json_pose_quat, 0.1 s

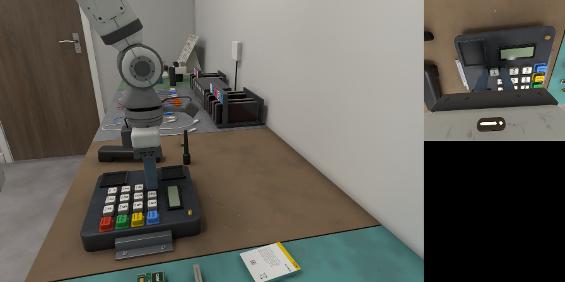R 460 -32 52, 0 0 -100, -23 -97 0, 28. Base. Camera 370 -506 339, 39 83 -40, 90 -43 0
{"arm": {"position": [0.460, -0.032, 0.052], "rotation": [0.000, 0.993, -0.117, 0.002], "gripper": 0.028}, "base": [0.000, 0.000, 0.000]}

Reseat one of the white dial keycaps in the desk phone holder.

{"arm": {"gripper": 0.016}}
